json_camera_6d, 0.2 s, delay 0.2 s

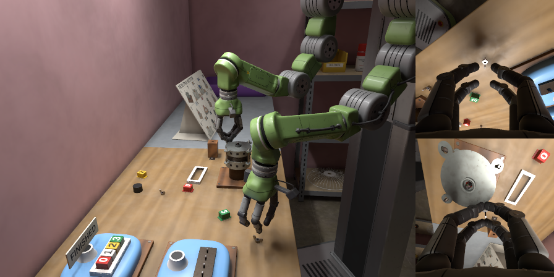R 73 -8 1128, 2 88 47, -99 9 -11, 0, tips 18 -5 145, 18 5 145, -18 3 146, -18 -5 145. L 126 212 805, -4 90 43, -64 31 -71, 20, tips 18 18 147, 18 -18 147, -18 -18 146, -18 18 146. Base. Camera 563, -4 -93 -37
{"right": {"position": [0.073, -0.008, 1.128], "rotation": [0.141, 0.464, -0.875, -0.990, 0.086, -0.114], "gripper": 0.000, "thumb": [0.018, -0.005, 0.145], "index": [0.018, 0.005, 0.145], "middle": [-0.018, 0.003, 0.146], "ring": [-0.018, -0.005, 0.145]}, "left": {"position": [0.126, 0.212, 0.805], "rotation": [0.769, 0.305, -0.561, -0.637, 0.307, -0.707], "gripper": 0.020, "thumb": [0.018, 0.018, 0.147], "index": [0.018, -0.018, 0.147], "middle": [-0.018, -0.018, 0.146], "ring": [-0.018, 0.018, 0.146]}, "base": [0.000, 0.000, 0.000]}

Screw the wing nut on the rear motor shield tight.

{"right": {"position": [0.077, -0.008, 1.127], "rotation": [-0.474, 0.444, -0.761, -0.876, -0.148, 0.460], "gripper": 0.000, "thumb": [0.017, -0.006, 0.145], "index": [0.018, 0.004, 0.145], "middle": [-0.018, 0.002, 0.146], "ring": [-0.018, -0.004, 0.145]}, "left": {"position": [0.126, 0.212, 0.805], "rotation": [0.770, 0.305, -0.561, -0.637, 0.306, -0.707], "gripper": 0.020, "thumb": [0.018, 0.018, 0.147], "index": [0.018, -0.018, 0.147], "middle": [-0.018, -0.018, 0.146], "ring": [-0.018, 0.018, 0.146]}, "base": [0.000, 0.000, 0.000]}
